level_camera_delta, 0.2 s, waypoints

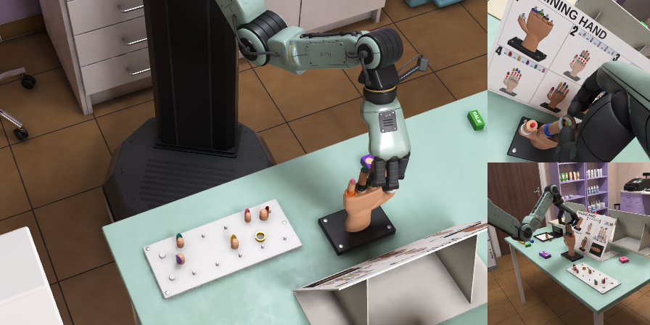R 310 1330 1025, -3 99 15, 20 16 -97, 31, tips 22 37 129, 24 74 131, 6 101 139, -15 91 131. Base. Camera 1562, 1 79 61, 100 -1 0

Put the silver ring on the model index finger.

R500500500500501500486t501504498i501494497m500500500r500500500 B500500499
